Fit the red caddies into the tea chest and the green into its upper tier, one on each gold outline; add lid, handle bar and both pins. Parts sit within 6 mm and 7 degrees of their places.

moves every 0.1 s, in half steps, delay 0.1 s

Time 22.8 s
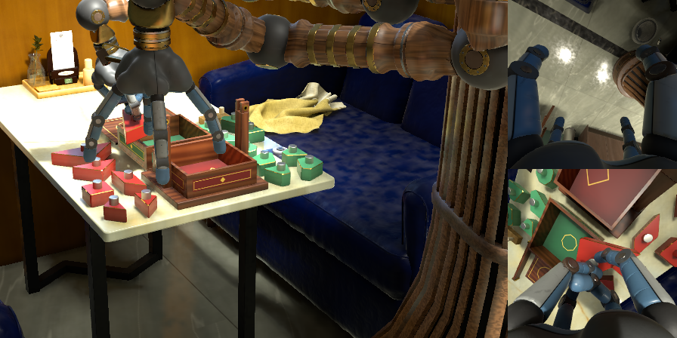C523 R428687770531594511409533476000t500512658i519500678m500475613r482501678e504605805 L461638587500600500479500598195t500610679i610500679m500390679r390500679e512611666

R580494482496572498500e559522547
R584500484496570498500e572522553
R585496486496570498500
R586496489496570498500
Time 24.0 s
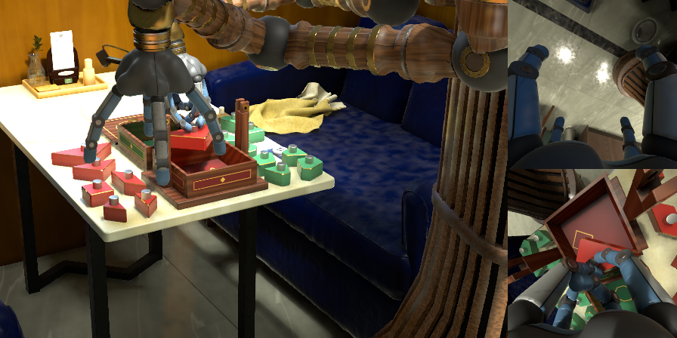C523 R463690763525594477432534565000t500513657i519500678m500475613r482501678e539613825 L461638587500600500479500598195t500610679i610500679m500390679r390500679e511611666

hold
hold
R501498498
R500500500
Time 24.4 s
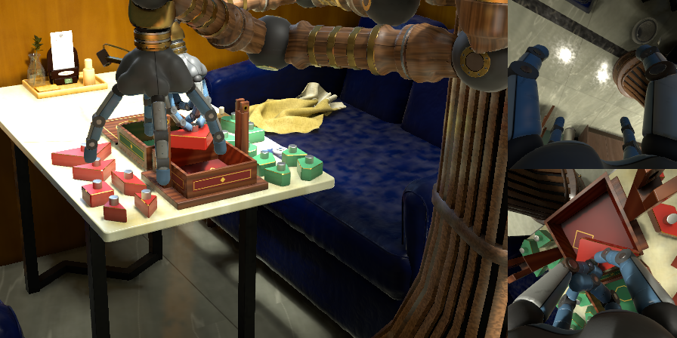C523 R463690764525594476432534565000t500512658i519500678m500475613r482501678e539613825 L461638587500600500479500598195t500610679i610500679m500390679r390500679e511611666

R502498501
hold
hold
hold
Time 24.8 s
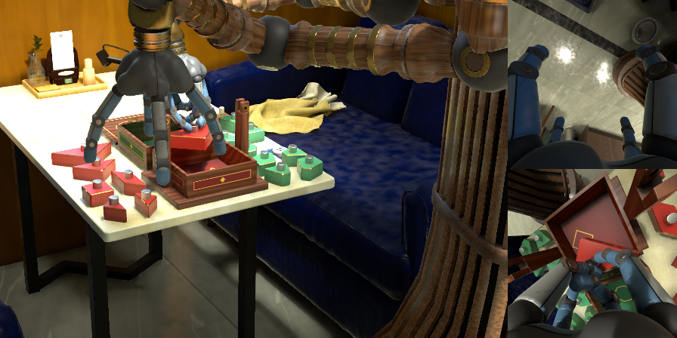C523 R463691764525594476432534565000t500512658i519500678m500475613r482501678e539614825 L461638587500600500479500598195t500610679i610500679m500390679r390500679e511611666

R502500496502508501500
R503508495500512500500
R504522497500508500500
R503536499
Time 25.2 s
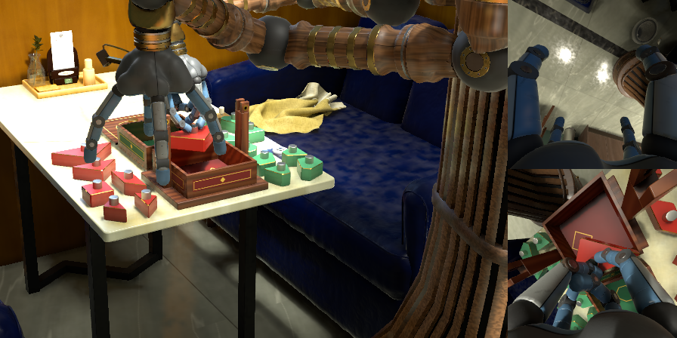C523 R463692763524594475435534568000t500513658i519500678m500475613r482501678e540615825 L461638587500600500479500598195t500610679i610500679m500390679r390500679e511611666

R503544499
R503546499e495524493
R499542502e496522494
R498534504e496522494
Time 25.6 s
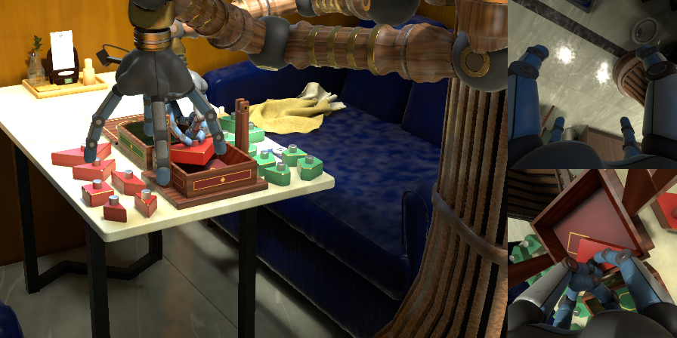C523 R463702763524594475436534569000t500513657i519500678m500475613r482501678e540620824 L461638587500600500479500598195t500610679i610500679m500390679r390500679e511611666

R501524503e496514496
R501512503
R500502500
R501498498
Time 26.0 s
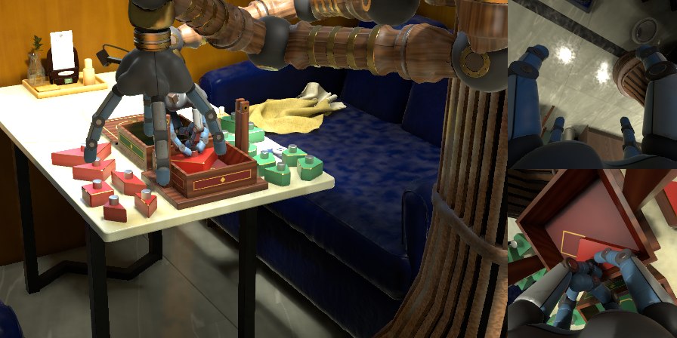C523 R462708764524594475436534569000t500512658i519500678m500475613r482501678e540623823 L461638587500600500479500598195t500610679i610500679m500390679r390500679e511611666

hold
hold
Rt500502498i507500500r493500500
hold
hold
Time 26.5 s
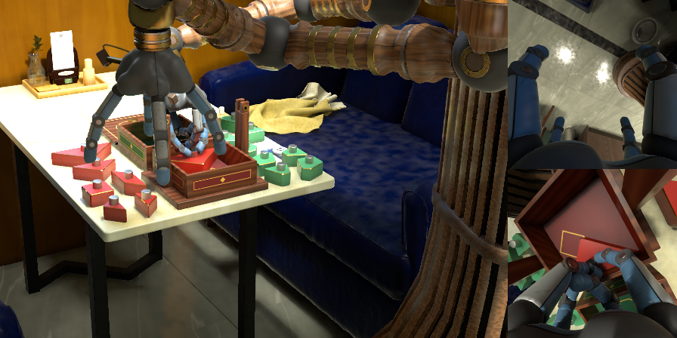C523 R462708764524594475436534569000t500513657i521500678m500475613r479501678e540623823 L461638587500600500479500598195t500610679i610500679m500390679r390500679e511611666

R503498499t500501500i504500501r496500501
Ri501500500r499499500
Ri500500501r500499501
Rt500500501
hold
Rt500500502i499500500
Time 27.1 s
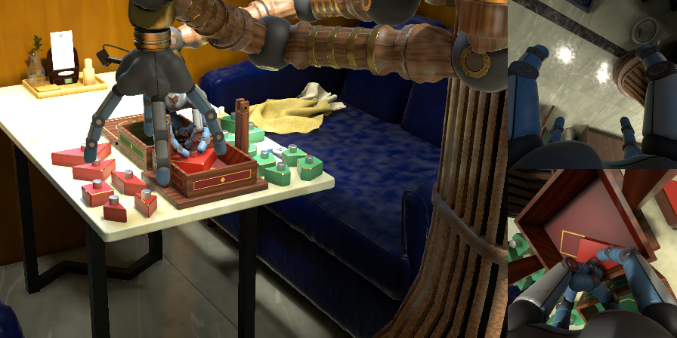C523 R462708764524594475436534569000t500513658i526500679m500475613r475500679e540623823 L461638587500600500479500598195t500610679i610500679m500390679r390500679e511611666

Rt500501500
Rt500503496
Rt500503496
R503496499t500503496
R501486498t500503497
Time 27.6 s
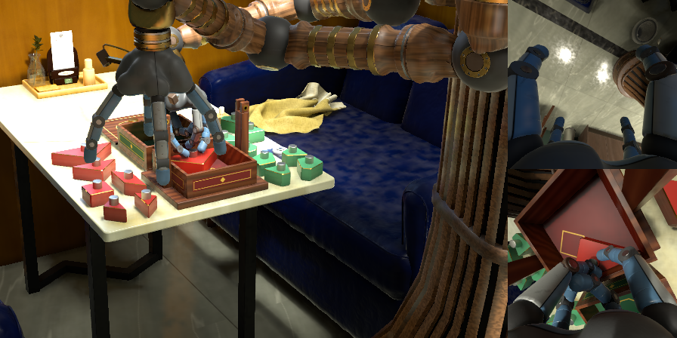C523 R462708764524594475436534569000t500512659i525500679m500475613r475500679e540623823 L461638587500600500479500598195t500610679i610500679m500390679r390500679e511611666

R496474498
R478458496500502500500t500502498
R453450492500504500500
R418464490500508500500t500501499e429482472
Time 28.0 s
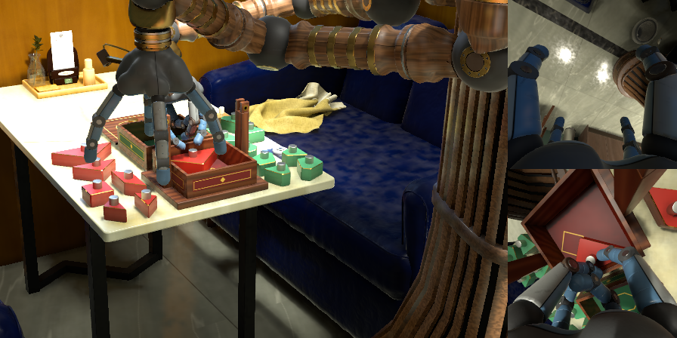C523 R456700764523594475437534570000t500513657i525500679m500475613r475500679e535620822 L461638587500600500479500598195t500610679i610500679m500390679r390500679e511611666

R392484489500510500500t500501500e408488457
R377494486499512502500e401498444
R374498484501512503500t500501500e399502434
R373498486501512503500t500500501e397500424
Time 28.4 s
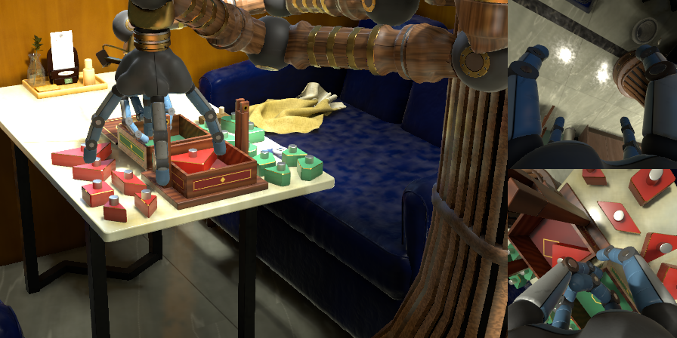C523 R430698761522594472444535575000t500513658i525500679m500475613r475500679e514618811 L461638587500600500479500598195t500610679i610500679m500390679r390500679e511611666

R376500485501512503500e399502415
R388514487503512504500t500500502e408508410
R407532490503510504500t500501500e422516410
R440534495t500503496e447516431
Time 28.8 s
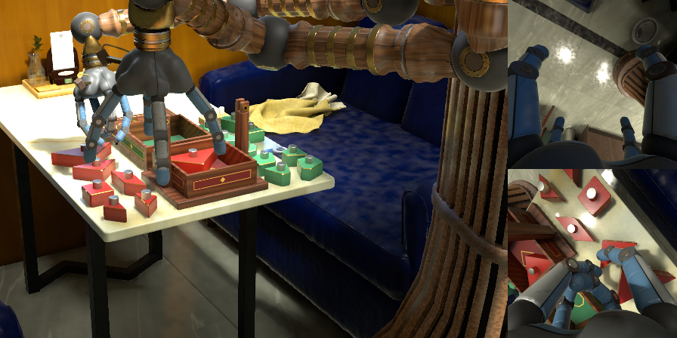C523 R407701759520593470450536579000t500510661i525500679m500475613r475500679e498618797 L461638586500600500479500598195t500610679i610500679m500390679r390500679e511611666

R472526497t500503496
R492514498503502504500t500503496
Rt500503497
hold
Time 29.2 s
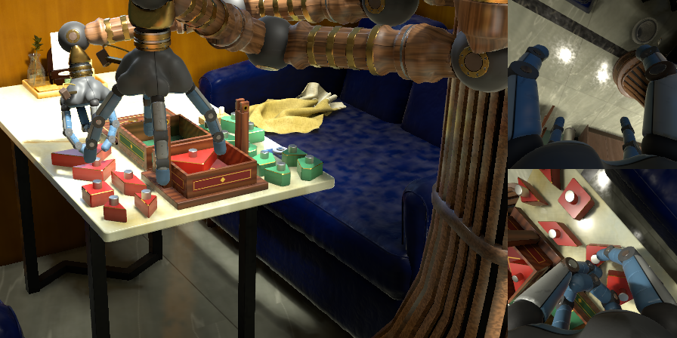C523 R400706758518594471451535580000t500513658i525500679m500475613r475500679e490620787 L461638587500600500479500598195t500610679i610500679m500390679r390500679e512611666

Rt500502498
R503498499
R503502499t500501499
R503510499t500501500
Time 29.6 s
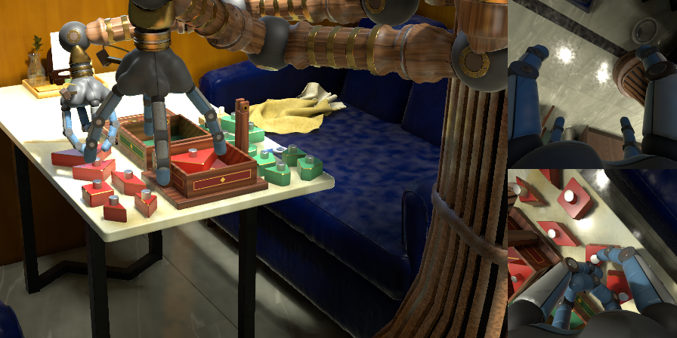C523 R400706758518594471451534580000t500513657i525500679m500475613r475500679e490620788 L461638587500600500479500598195t500610679i610500679m500390679r390500679e512611666

R503522499
R503532499t500501501
R503526499t500500501
R504514497501500503500t500500501
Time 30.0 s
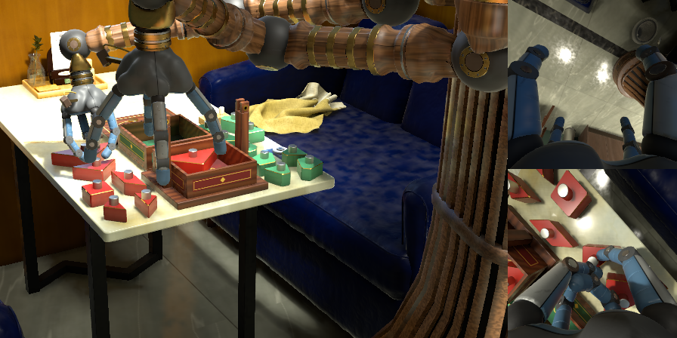C523 R400712759518594471451534580000t500513659i525500679m500475613r475500679e490623786 L461638587500600500479500598195t500610679i610500679m500390679r390500679e512611666

R503504499t500500501
Rt500501500
Rt500503496
Rt500503496
Rt500503496
Rt500503497
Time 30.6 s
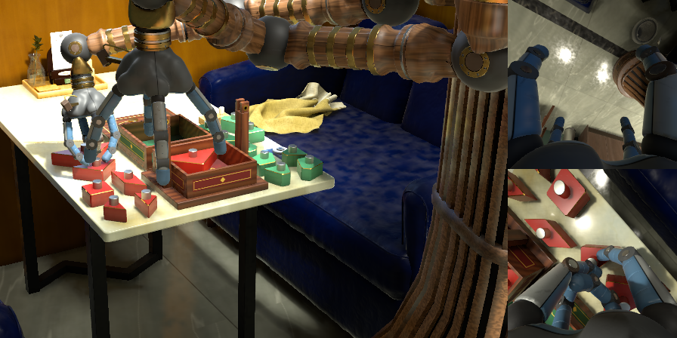C523 R400713759517594471451534580000t500512658i525500679m500475613r475500679e491625786 L461638587500600500479500598195t500610679i610500679m500390679r390500679e512611666

R504496497
R504494497t500502498
hold
Rt500501499
Rt500501500
hold
Rt500501501i492500499r507500500
Rt500500501i490500497r510500497
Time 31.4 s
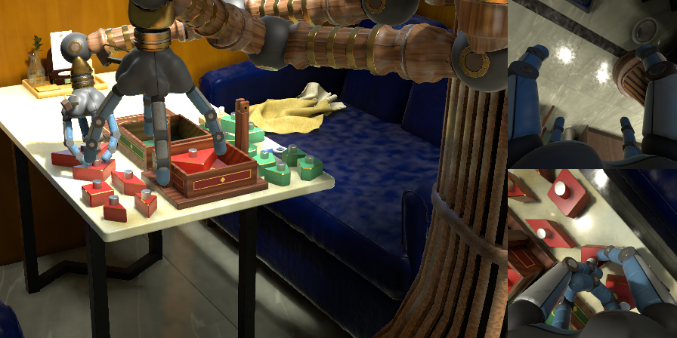C523 R400713759517594471451534580000t500513658i525500679m500475613r475500679e491625786 L461638587500600500479500598195t500610679i610500679m500390679r390500679e512611666

Rt500500501i490500496r511500496
Rt500500501i488500495r512500494
Rt500501500i488500494r513500493
Rt500503496
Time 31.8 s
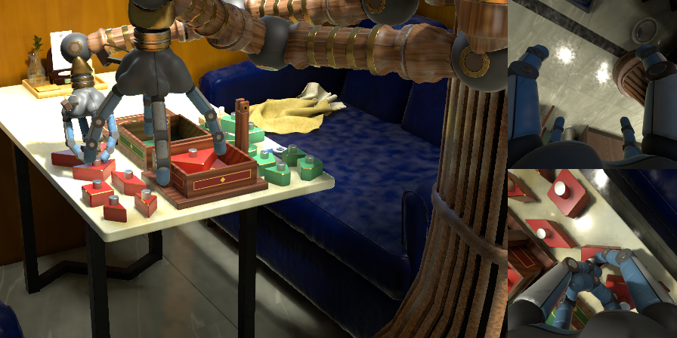C523 R400713759517594471451534580000t500511661i518500678m500475613r481500678e491625786 L461638587500600500479500598195t500610679i610500679m500390679r390500679e512611666

Rt500503496
Rt500503496
Rt500503497
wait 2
R503490499
R504476500
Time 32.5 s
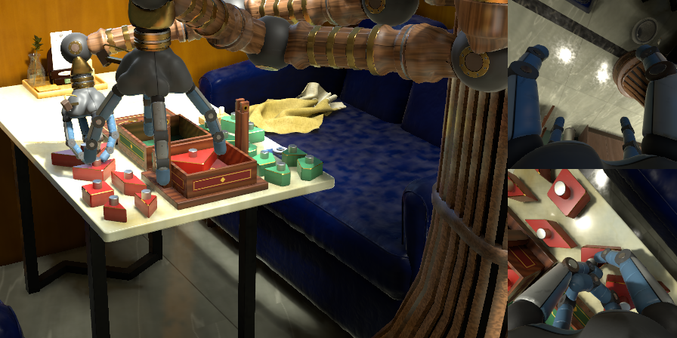C523 R400713759517594471451534580000t500513657i518500678m500475613r481500678e491625786 L461638587500600500479500598195t500610679i610500679m500390679r390500679e512611666

R514448503500498500500e505478513
R530422508500494500500e517464533
R560400519500486500500e538452559
R592394526498478499500e558450576
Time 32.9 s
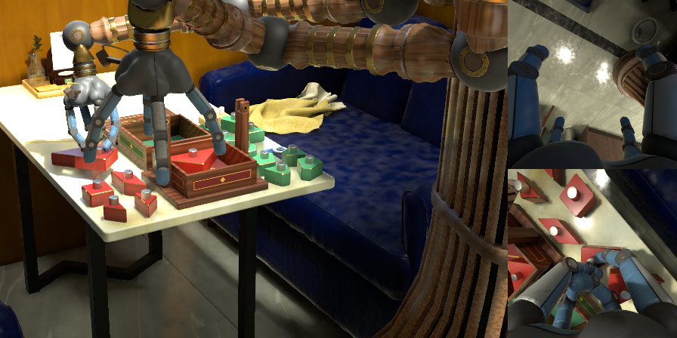C523 R404700760518594472448533579000t500514657i518500678m500475613r481500678e497616797 L461638587500600500479500598195t500610679i610500679m500390679r390500679e512611666

R614412527498472499500e574464577
R624440521499470497500e574474568
R627468509498468495500e573488556
R627488500498468495500e568500547
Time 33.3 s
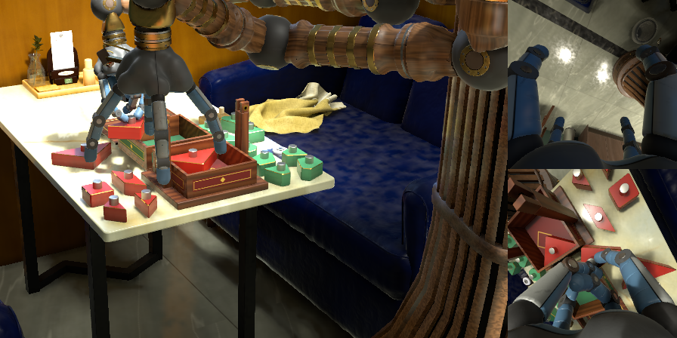C523 R426685765521595476434532568000t500513657i518500678m500475613r481500678e512609811 L461638587500600500479500598195t500610679i610500679m500390679r390500679e511611666

R624494488497468496500e567506540
R624498479497468496500e562508533
R623498467499468497500e552502526
R622500456500468496500e542506519
